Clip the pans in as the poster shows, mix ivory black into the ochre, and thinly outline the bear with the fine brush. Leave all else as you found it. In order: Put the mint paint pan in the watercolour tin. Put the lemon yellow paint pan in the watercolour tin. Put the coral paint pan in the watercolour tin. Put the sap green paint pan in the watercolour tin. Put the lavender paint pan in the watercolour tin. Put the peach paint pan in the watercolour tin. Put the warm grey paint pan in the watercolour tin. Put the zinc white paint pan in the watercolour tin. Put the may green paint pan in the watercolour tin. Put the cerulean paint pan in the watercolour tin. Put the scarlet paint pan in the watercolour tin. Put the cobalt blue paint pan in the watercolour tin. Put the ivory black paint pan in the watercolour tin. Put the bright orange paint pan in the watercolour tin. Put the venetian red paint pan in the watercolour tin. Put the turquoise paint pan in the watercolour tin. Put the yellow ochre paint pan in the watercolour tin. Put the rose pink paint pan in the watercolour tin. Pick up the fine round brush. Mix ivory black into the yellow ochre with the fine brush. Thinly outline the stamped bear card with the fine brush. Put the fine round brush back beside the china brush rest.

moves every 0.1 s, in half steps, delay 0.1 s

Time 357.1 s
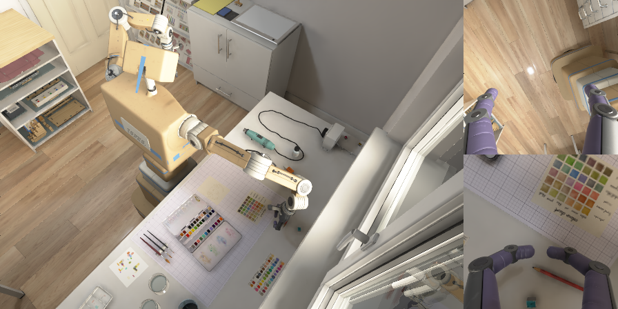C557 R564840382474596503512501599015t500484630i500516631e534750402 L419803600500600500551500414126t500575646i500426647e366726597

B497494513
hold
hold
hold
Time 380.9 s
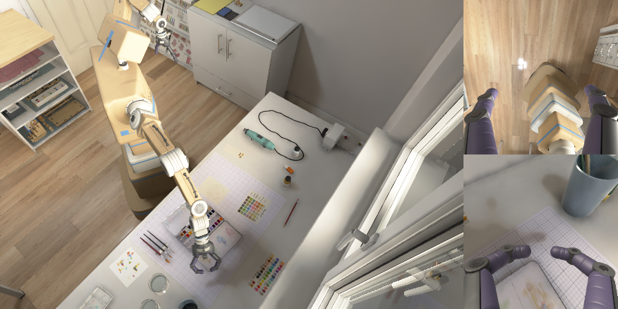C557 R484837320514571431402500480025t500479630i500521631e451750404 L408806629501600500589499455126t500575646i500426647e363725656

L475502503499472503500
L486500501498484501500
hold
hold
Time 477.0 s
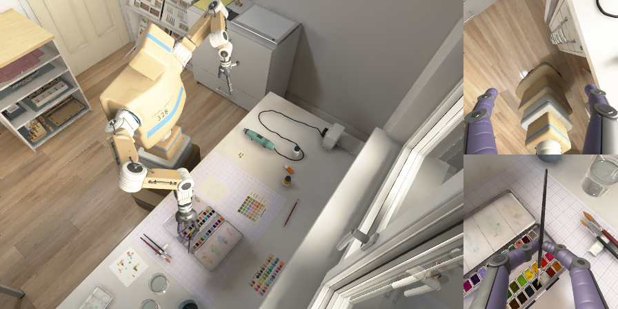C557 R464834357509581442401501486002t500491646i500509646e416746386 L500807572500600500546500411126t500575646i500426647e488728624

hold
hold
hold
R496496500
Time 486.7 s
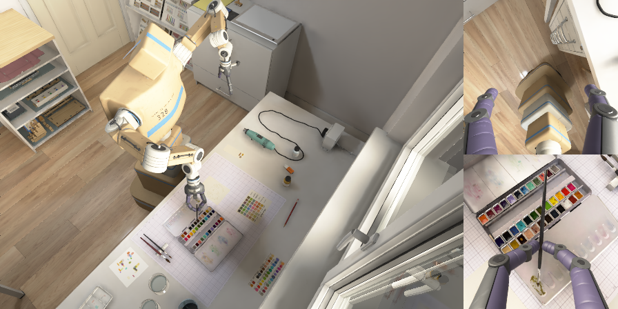C557 R469838393507587450401500486002t500491646i500509646e437740402 L500807573500600500546500411126t500575646i500426647e488728624

R495496498
R496496495
R504496494
R510496494
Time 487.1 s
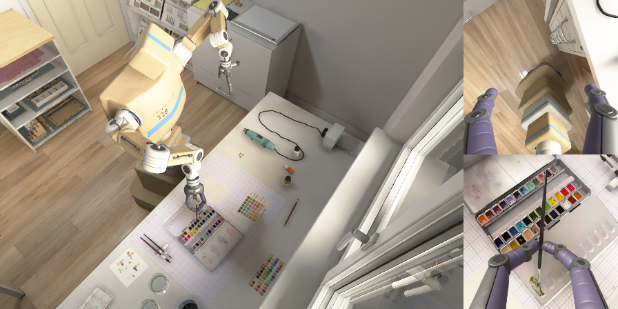C557 R469838392507587451401500486002t500491646i500509646e436740402 L500807573500600500546500411126t500575646i500426647e488728624

R505498502
R494498511
R483500516
R480500510
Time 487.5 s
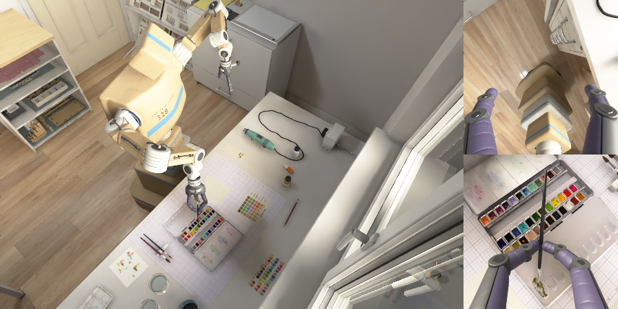C557 R470838393507587450401500486002t500491646i500509646e437741403 L501807573500600500546500411126t500575646i500426647e488728624

R490498497
R504496488
R512496487
R513496490
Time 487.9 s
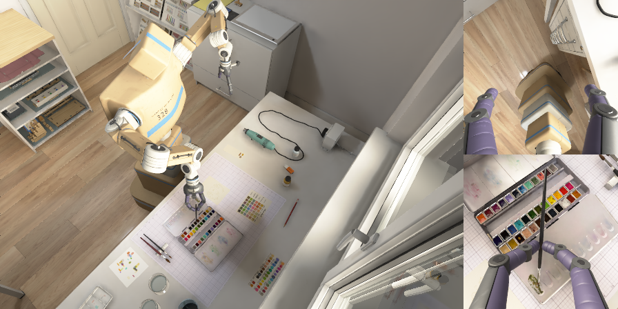C557 R469838393507587450401500486002t500491646i500509646e436740402 L500807573500600500546500411126t500575646i500426647e488728624

R505496502
R494498513
R484500515
R480502510
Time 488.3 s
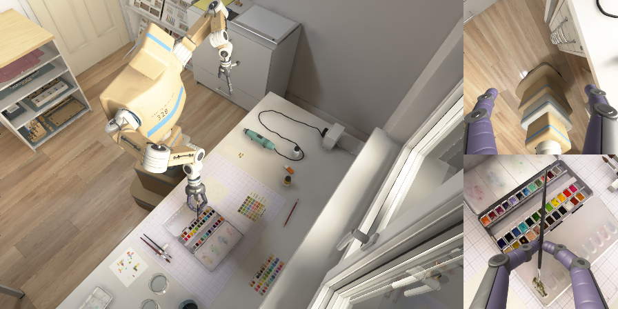C557 R470838393507587450401500486002t500491646i500509646e437741403 L500807573500600500546500411126t500575646i500426647e488728624

R488500498
R501496487
R513494484
R515496490
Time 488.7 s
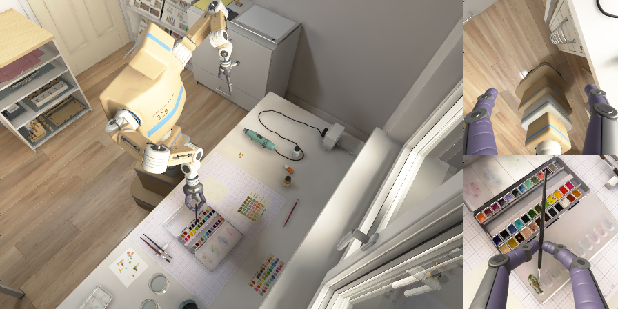C557 R469838393507587450401500486002t500491646i500509646e436741402 L500807573500600500546500411126t500575646i500426647e488728624

R505498502
R493498514
R483500516
R482500509
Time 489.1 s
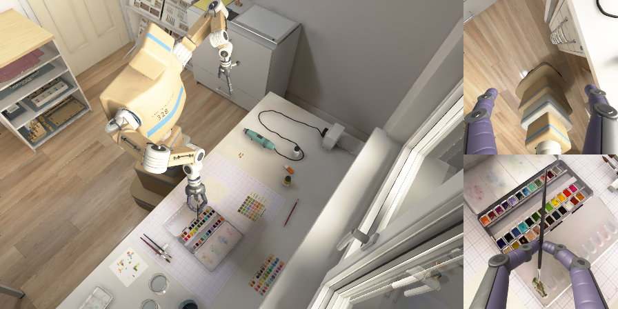C557 R470838393507587451401500486002t500491646i500509646e437741402 L501807573500600500546500411126t500575646i500426647e488728624

R490498497
R501496487
R511496485
R515496490
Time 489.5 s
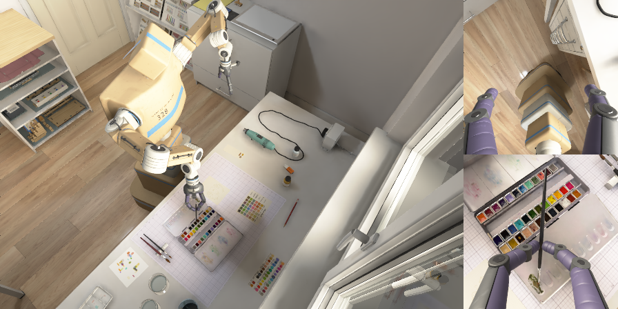C557 R469838393507587450401500486002t500491646i500509646e436741402 L500807573500600500546500411126t500575646i500426647e488728624

R507496501
R494498513
R483500516
R480500510
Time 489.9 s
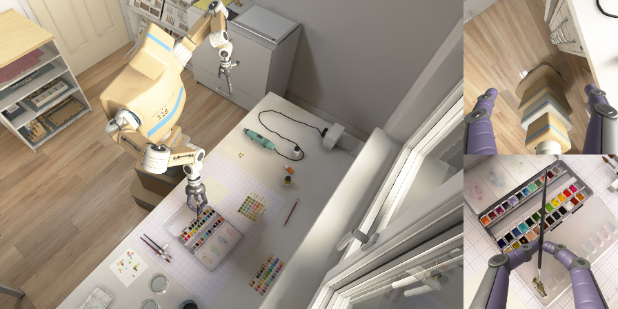C557 R470838393507587451401500486002t500491646i500509646e437741402 L501807573500600500546500411126t500575646i500426647e488728624

R490498497
R502496488
R505494491
R503488501
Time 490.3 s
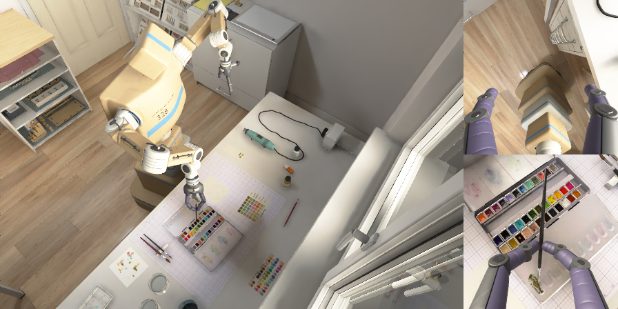C557 R469838393507587451401500486002t500491646i500509646e436741402 L500807573500600500546500411126t500575646i500426647e488728624

R501480504
R499474503
R498480501
hold
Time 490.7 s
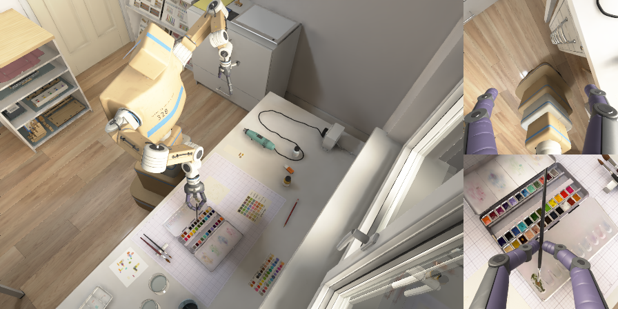C557 R469835393507587450401500486002t500491646i500509646e435739402 L500807573500600500546500411126t500575646i500426647e488728624

hold
hold
R509490512502500499500e507490512
R523482525504500500500
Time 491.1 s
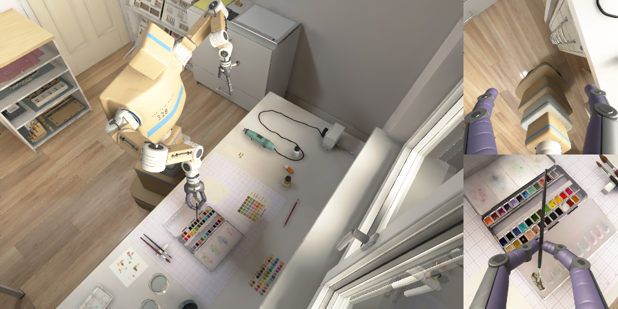C557 R469834393507587451401500486002t500491646i500509646e435738402 L500807573500600500546500411126t500575646i500426647e488728624

R547482548507500501500
R565492565509500501500
R569506569511500500500
R559516562511500500500
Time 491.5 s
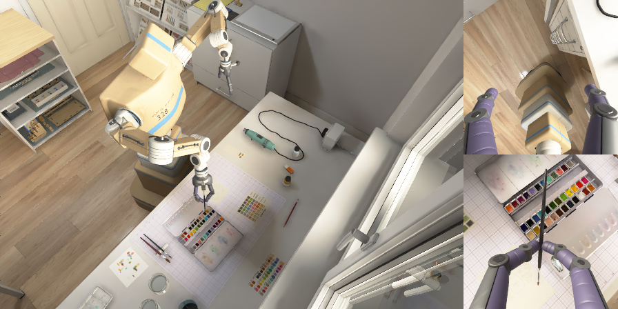C557 R482832406506590456401500486002t500491646i500509646e443738412 L501807573500600500546500411126t500575646i500426647e488728624

R538526541509500501500
R519530520
R504520505
hold
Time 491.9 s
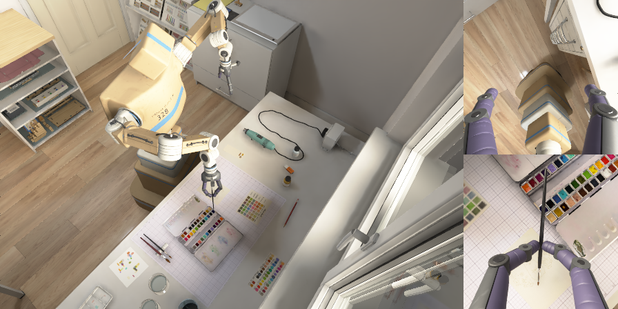C557 R488837411505591459401500487002t500491646i500509646e447742416 L501807573500600500546500411126t500575646i500426647e488728624

hold
hold
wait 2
R497498497
hold
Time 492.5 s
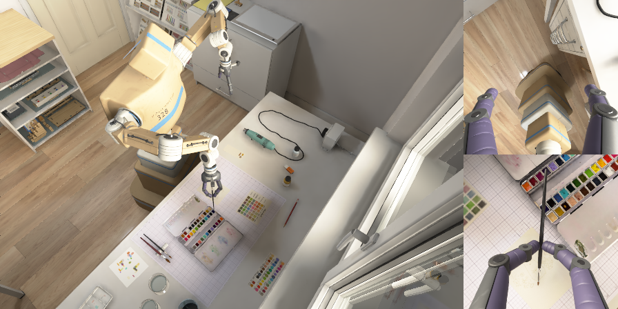C557 R488838411506591459401500486002t500491646i500509646e448743416 L501807573500600500546500411126t500575646i500426647e488728624

hold
hold
R507508497
R516516496
R511516496
